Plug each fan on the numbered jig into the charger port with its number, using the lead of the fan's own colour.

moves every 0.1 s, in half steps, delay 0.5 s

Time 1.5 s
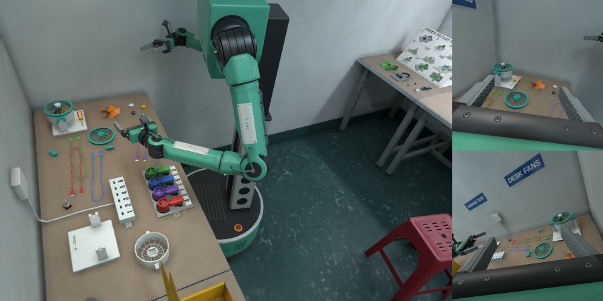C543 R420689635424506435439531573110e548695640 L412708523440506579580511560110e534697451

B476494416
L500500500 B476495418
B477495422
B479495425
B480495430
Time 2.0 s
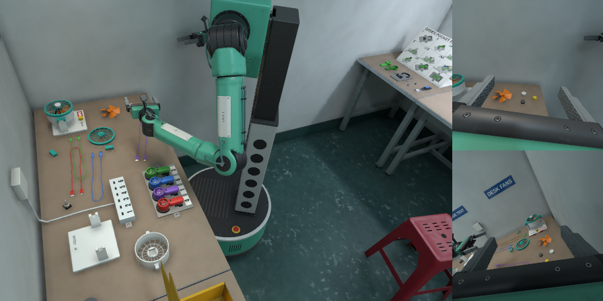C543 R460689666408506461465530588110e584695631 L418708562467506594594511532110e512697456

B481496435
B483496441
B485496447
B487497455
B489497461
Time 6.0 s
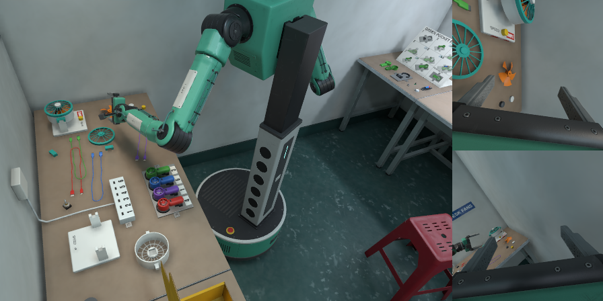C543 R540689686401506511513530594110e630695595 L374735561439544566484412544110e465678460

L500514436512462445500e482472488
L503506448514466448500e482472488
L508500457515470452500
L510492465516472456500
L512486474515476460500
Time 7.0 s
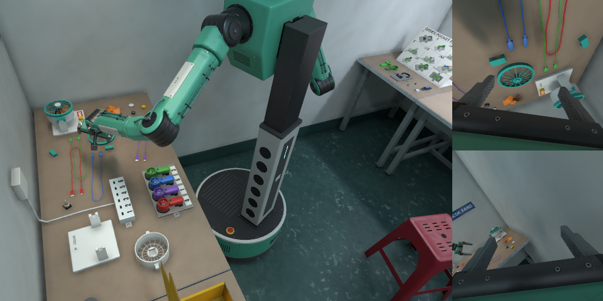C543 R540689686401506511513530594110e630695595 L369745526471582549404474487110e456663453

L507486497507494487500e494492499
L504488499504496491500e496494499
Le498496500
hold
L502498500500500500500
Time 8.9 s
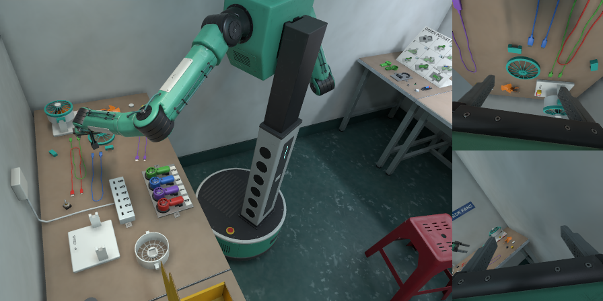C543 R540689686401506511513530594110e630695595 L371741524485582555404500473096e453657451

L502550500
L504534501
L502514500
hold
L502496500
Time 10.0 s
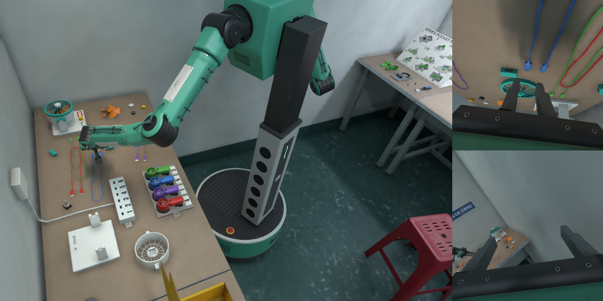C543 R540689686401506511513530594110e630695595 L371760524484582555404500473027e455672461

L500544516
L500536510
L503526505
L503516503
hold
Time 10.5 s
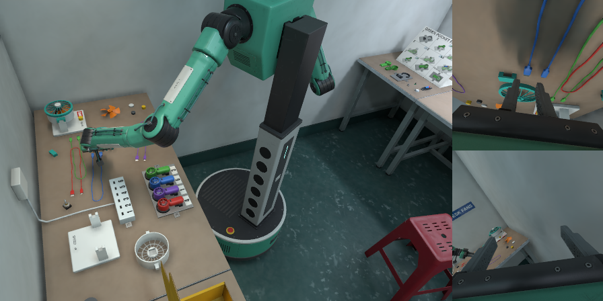C543 R540689686401506511513530594110e630695595 L370767527484582555404500472027e455677466

L502500500
hold
L502498498500500500473
hold
L502500500
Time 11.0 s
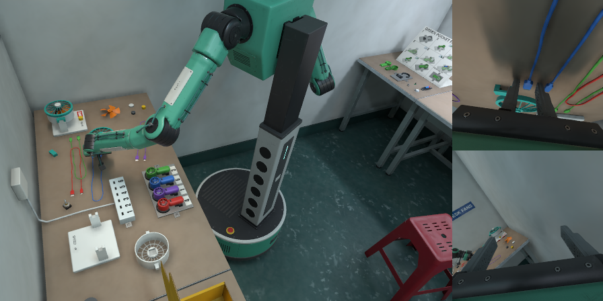C543 R540689686401506511513530594110e630695595 L370774528484582555404500472027e455682471

hold
L502500500
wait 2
L502486500496502499500e488482487
L504470499490508498500e482468478
L507446497484514497500e477450464
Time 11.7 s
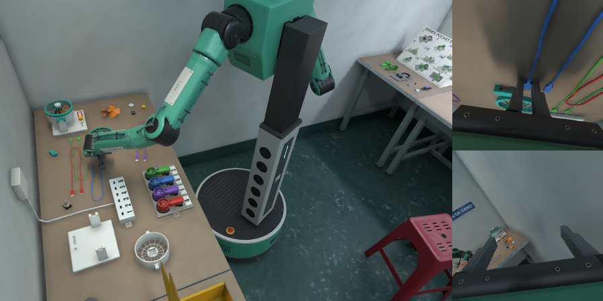C543 R540689686401506511513530594110e630695595 L370774528484582555404500472014e455682471

L517432498479520495500
L525424499474524496500
L532426503474526498500
L538430502473526500500
L540432503471526500500
L538430502471524500500
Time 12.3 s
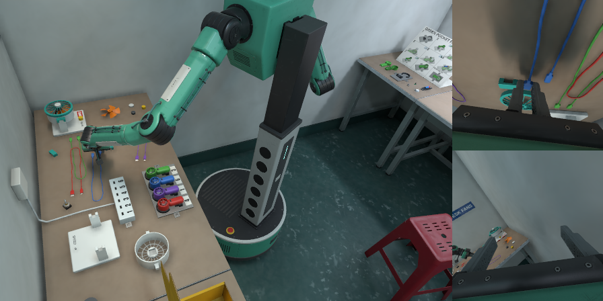C543 R539689686401506511513530594110e630695595 L372763527491589545402499483014e450672464

L538430502472524498500
L539432500472526498500
L542436497471526500500
L548448486472526504500
L557460476472526506500
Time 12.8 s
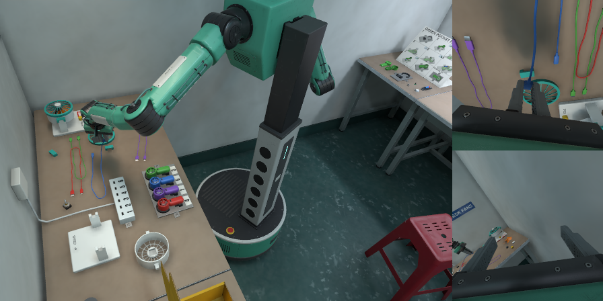C543 R540689686401506511513530594110e630695595 L381745528498597523400497506014e443654456

L563470467474526507500
L564476461474526508500
L563478457474526508500
L557480453473526510500
L538488447475524513500
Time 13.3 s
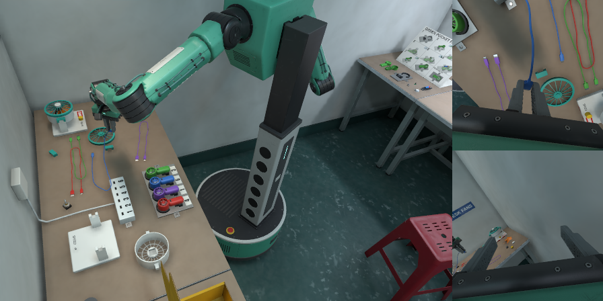C543 R539689686401506511513530594110e630695595 L393732524497600497404498529014e438639453

L520496437475524513500
L503504429476524515500
L495508423476526515500
L491508422478526516500
L490508424478526518500
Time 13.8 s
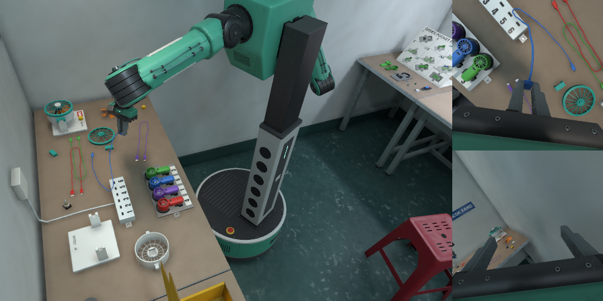C543 R540689686401506511513530594110e630695595 L406728513486597478413498549014e435623451

L491514430477526520500
L491526439479524520500
L490542451481524520500
L490554463483526523500
L492560474483526523500
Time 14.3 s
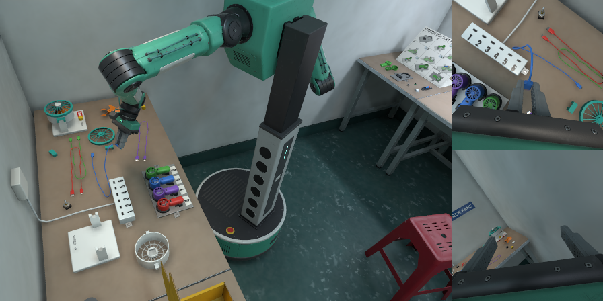C543 R540689686401506511513530594110e630695595 L404731494466587465426499568014e433613453

L493564476485526523500
L492562482485524523500
L495558487487522522500
L497546495491516514500
L498534500496510509500
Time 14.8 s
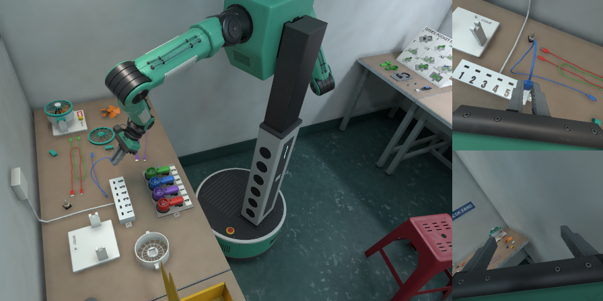C543 R540689686401506511513530594110e630695595 L401743482442572461444499583014e440628449

L500520502499506506500
L502508500
L502500500500500500500
hold
hold
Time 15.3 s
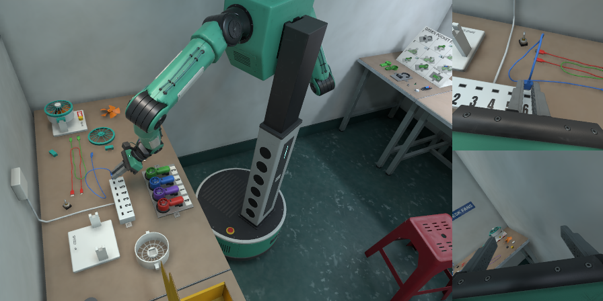C543 R540689686401506511513530594110e630695595 L399757478426558466458500591014e450646448

hold
hold
hold
hold
hold
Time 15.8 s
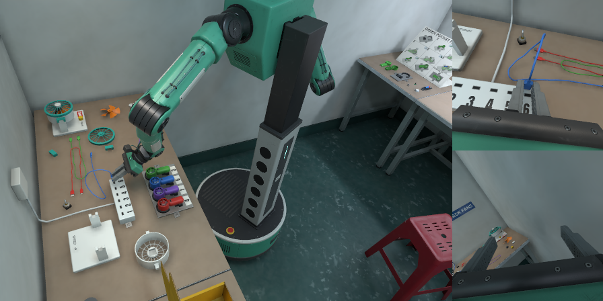C543 R540689686401506511513530594110e630695595 L399758478425557466459499591014e450648448

hold
hold
hold
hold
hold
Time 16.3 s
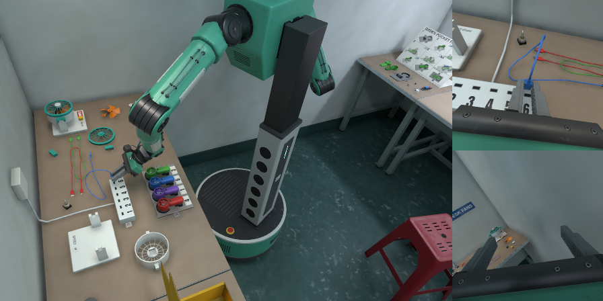C543 R540689686401506511513530594110e630695595 L399758478425557466459499591014e450648448

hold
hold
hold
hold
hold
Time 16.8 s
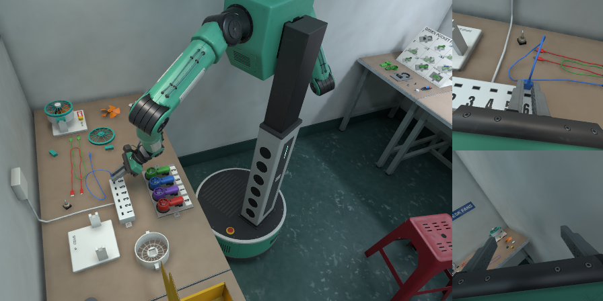C543 R540689686401506511513530594110e630695595 L399758478425557466459499591014e450648448

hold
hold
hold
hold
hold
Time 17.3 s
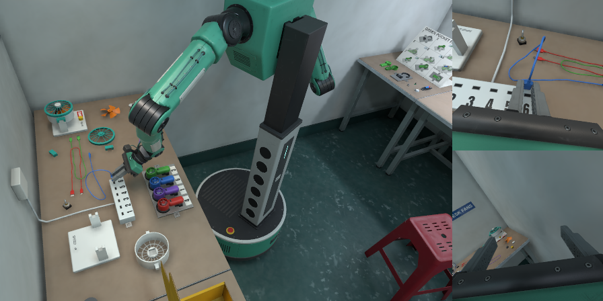C543 R540689686401506511513530594110e630695595 L399758478425557466459499591014e450648448

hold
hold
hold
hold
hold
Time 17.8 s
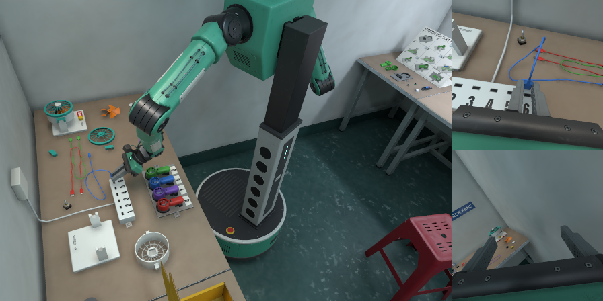C543 R540689686401506511513530594110e630695595 L399758478425557466459499591014e450648448

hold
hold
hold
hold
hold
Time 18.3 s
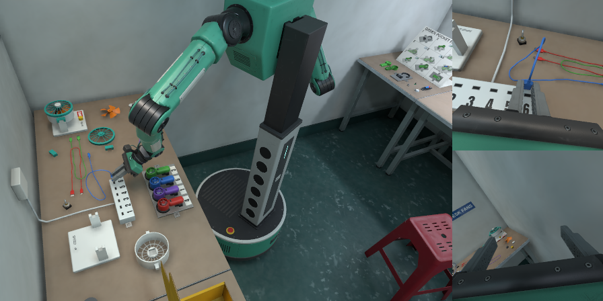C543 R540689686401506511513530594110e630695595 L399758478425557466459499591014e450648448

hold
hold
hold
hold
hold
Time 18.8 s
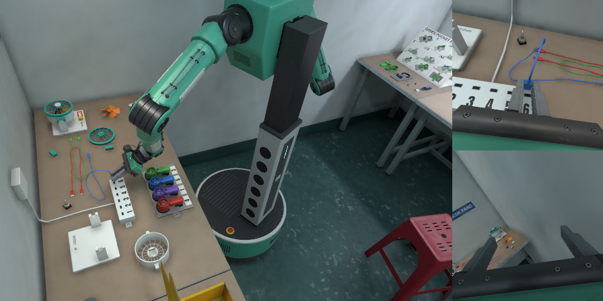C543 R540689686401506511513530594110e630695595 L399758478425557466459499591014e450648448

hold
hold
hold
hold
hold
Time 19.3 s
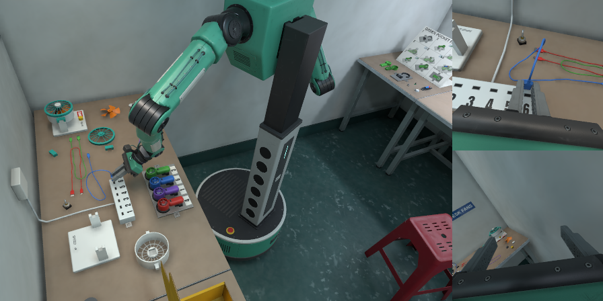C543 R540689686401506511513530594110e630695595 L399758478425557466459499591014e450648448

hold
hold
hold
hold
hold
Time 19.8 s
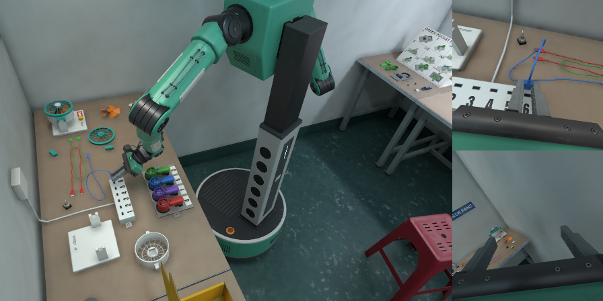C543 R540689686401506511513530594110e630695595 L399758478425557466459499591014e450648448

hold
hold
L503504505
L504510509498500502500
L504514511498498502500
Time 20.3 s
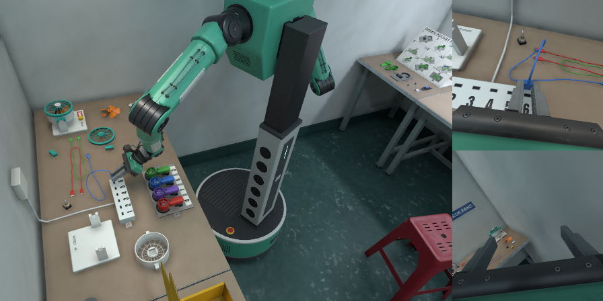C543 R540689686401506511513530594110e630695595 L399758478425557466459499591014e450648448

L502512509
L503510505
L502508502
L502510500
L502512500
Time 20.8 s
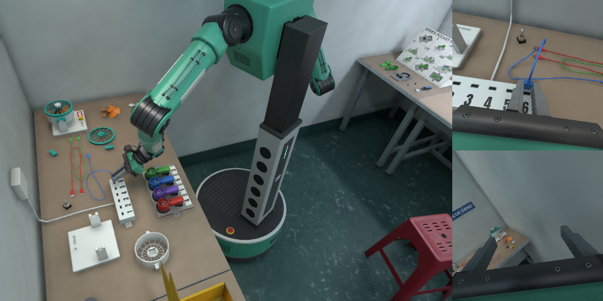C543 R540689686401506511513530594110e630695595 L399760480425557466458500591014e452651448

L502514500
L502518502
L502524500501500496500
L502526500
L502524500
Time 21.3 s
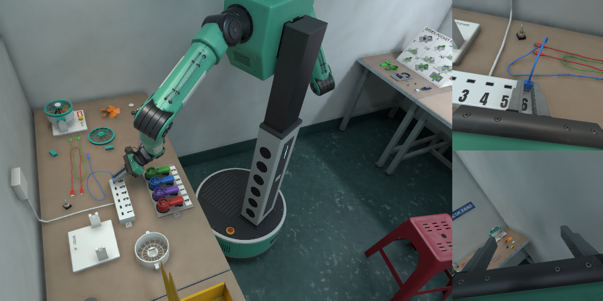C543 R540689686401506511513530594110e630695595 L399763480425556465458500591014e453654449

L502522500
L502512500
L502504500503502495500
L502498500
L502494502
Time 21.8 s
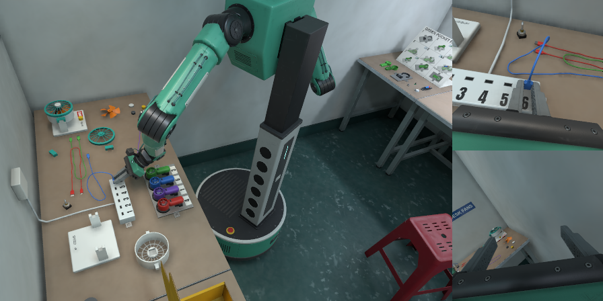C543 R541689686401506511513531594110e630695595 L399765480424554464457501590014e455658450

hold
hold
L502496502500500502511
L503496503
L511490505500496498500
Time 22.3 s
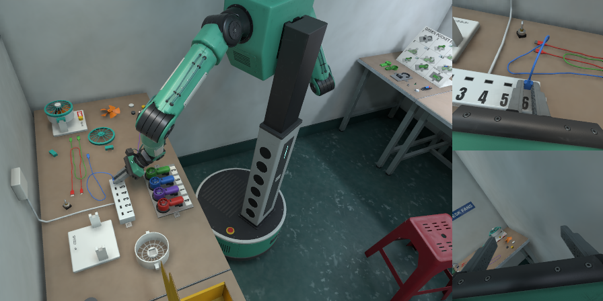C543 R540689686401506511513530594110e630695595 L399765480425557465458501591014e454656450

L519480506503492495500
L528464512507488489500
L531452515510482484500
L521448515513478480500
L505450513515474481500
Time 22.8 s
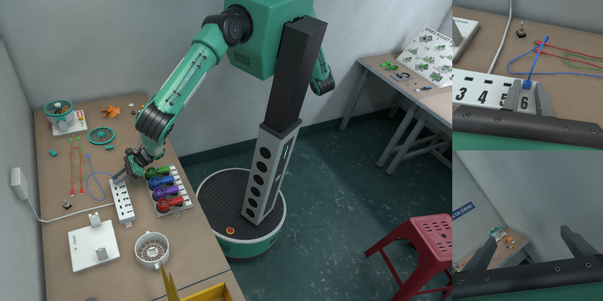C543 R540689686401506511513530594110e630695595 L400763481427558464456501590025e454655450

L493454513516474481500
L489456514517472479500
L487460513517472479500
L482462516519474480500
L477472521520474482500
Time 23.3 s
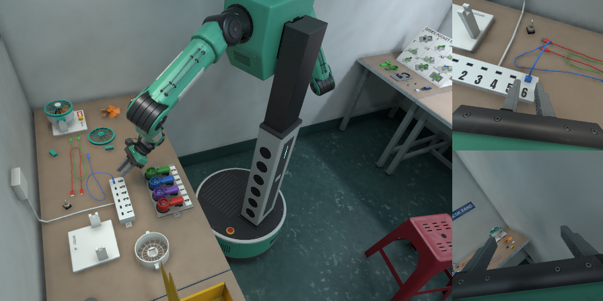C543 R540689686401506511513530594110e630695595 L405753484441570460443499582025e447643448

L470480526522474484500
L467486528524472485500
L463486529523474487500
L462486531523474487500
L464486533525474487500
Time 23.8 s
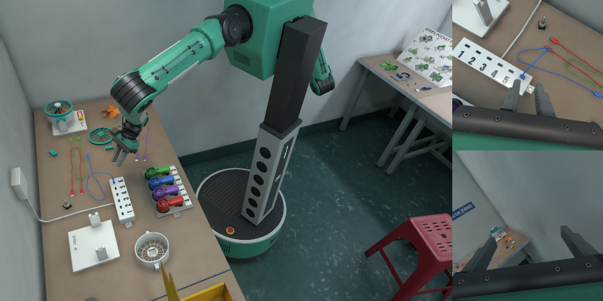C543 R540689686401506511513530594110e630695595 L400743489467587462423499564025e439628450

L464488533525472487500
L462488533525472487500
L462492533525474489500
L462498533526474492500
L460504534526474495500
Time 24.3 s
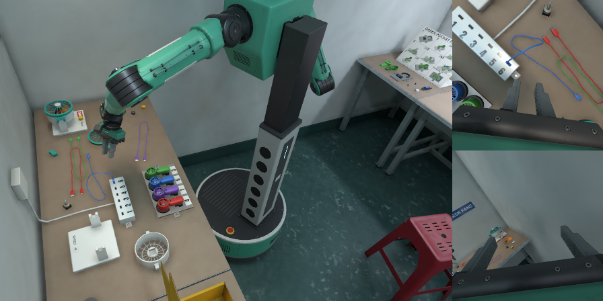C543 R540689686401506511513530594110e630695595 L390740497486596477410498544025e437626451

L460508534527474498500
L457508536527472498500
L458510534527472498500
L458510534527474498500
L458510534529474500500
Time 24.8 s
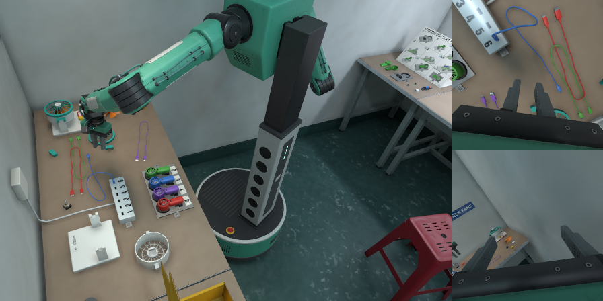C543 R539689686401506511513530594110e630695595 L380740504498600496403499523025e437634452

L462514531529474500500
L468522526526472502500
L474534523528472504500
L477540520527474508500
L480544516527474508500
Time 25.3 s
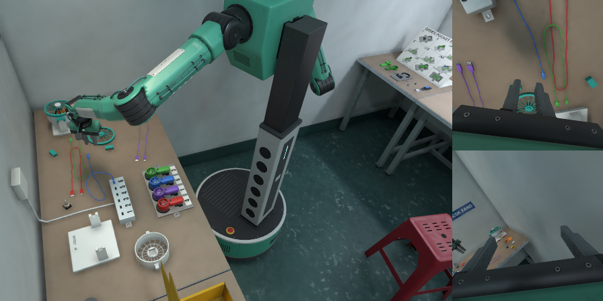C543 R539689686401506511513530594110e630695595 L367743514498597523400499496025e439648456

L482542515525474508500
L487546512523476507500
L490544508519480508500
L495536505513486505500
L499524504505492503500
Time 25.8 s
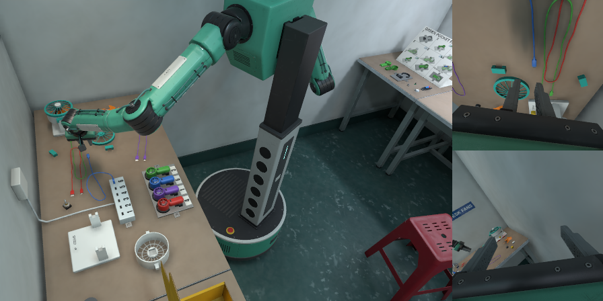C543 R540689686401506511513530594110e630695595 L361752519488590543403499475025e444662461

L502512502
hold
hold
hold
L502506502
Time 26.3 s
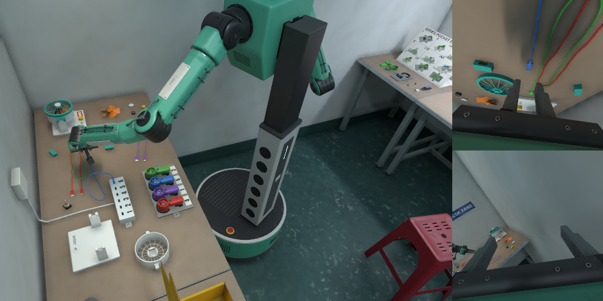C543 R540689686401506511513530594110e630695595 L358762521477582553408500460025e449674467

L501518506
L497530512
L495536513502498502500
L497538512
L499530506
L500518502
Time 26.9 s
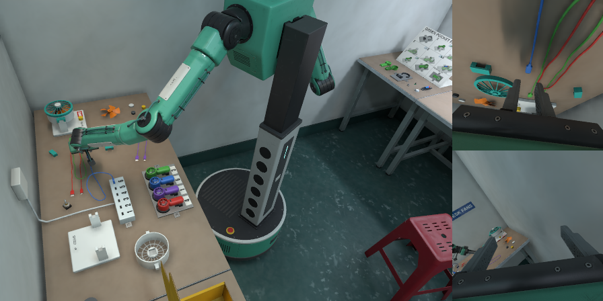C543 R540689686401506511513530594110e630695595 L358765522477582552408500460025e449675469

L502512500
hold
hold
hold
L502502500498500500475
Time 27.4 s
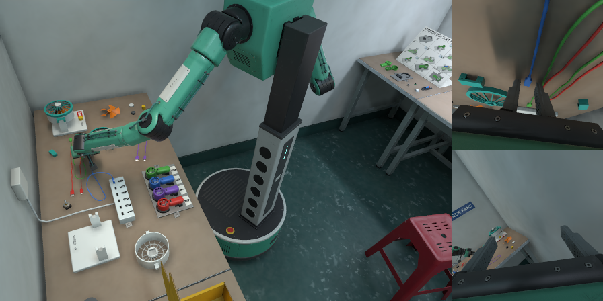C543 R539689686401506511513530594110e630695595 L357774524476581553409500459025e448681477

hold
L500502500500500500500
hold
hold
hold
L502490500496504499500
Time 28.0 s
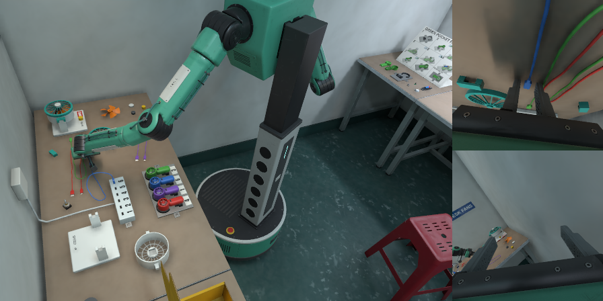C543 R540689686401506511513530594110e630695595 L357774524476582552409500459011e448681477

L502474498492508498500
L505446497487514495500
L514428493481520494500
L525416489477524495500
L534416487475526494500
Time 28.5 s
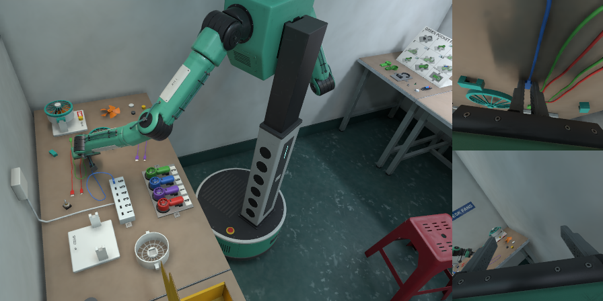C543 R540689686401506511513530594110e630695595 L357774524476582553409500459011e448681477

L536418485475526494500
L536418485473526494500
L536418485473528494500
L538420484475528494500
L547432480474526496500
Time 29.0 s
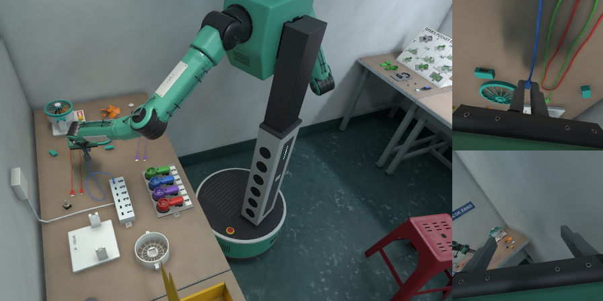C543 R540689686401506511513530594110e630695595 L361757522488591540403498477011e444666465

L559446476473526500500
L572464473473526502500
L578476470475526503500
L583484469474526505500
L583484469474526505500
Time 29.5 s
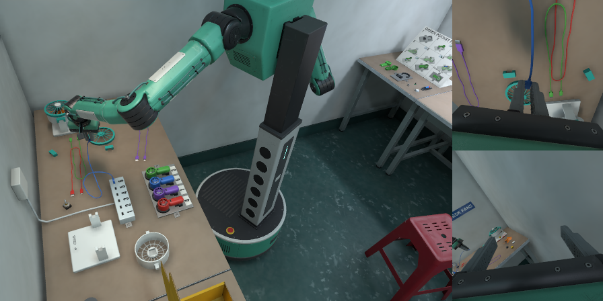C543 R539689686401506511513530594110e630695595 L369739518498598521400498498011e439645455

L583484469474526505500
L583482467474526505500
L583484469474526507500
L581488469476526507500
L583496469475526511500
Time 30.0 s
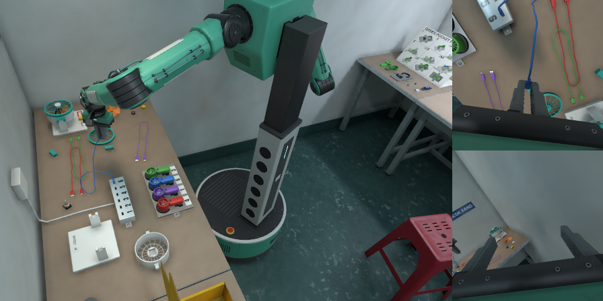C543 R540689686401506511513530594110e630695595 L388732510496600497402497522011e435620452

L581500469477526513500
L580506471478526516500
L580506471478526516500
L582508471478526516500
L578506472478526516500
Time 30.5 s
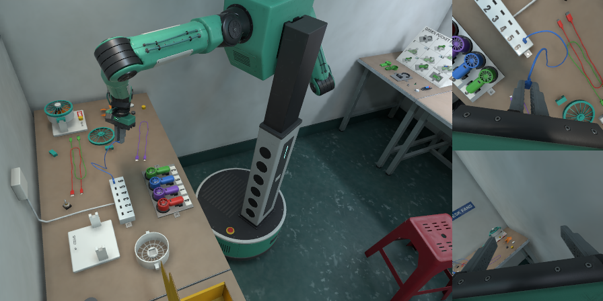C543 R540689686401506511513530594110e630695595 L408729502487596477411498545011e431606455

L577510474478526518500
L571516477478526518500
L562532479479528520500
L549548484483528521500
L539562488485526521500
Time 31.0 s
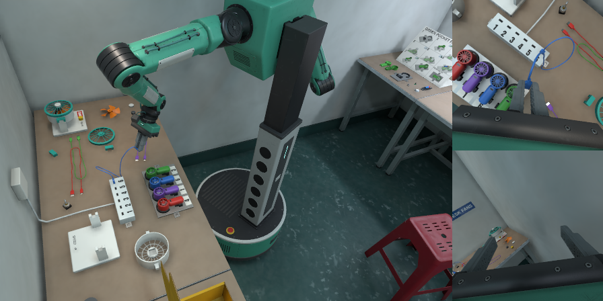C543 R540689686401506511513530594110e630695595 L431731493465586463425498566011e435616451

L533570491485526521500
L526570493485526521500
L519562498487522520500
L510548500493516515500
L504534501496510507500
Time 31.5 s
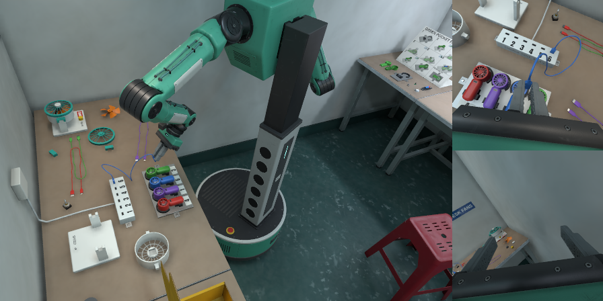C543 R540689686401506511513530594110e630695595 L444739488444573460441499581011e452641444

L502520502499506504500
L500508502
L500502500
L500500500
hold
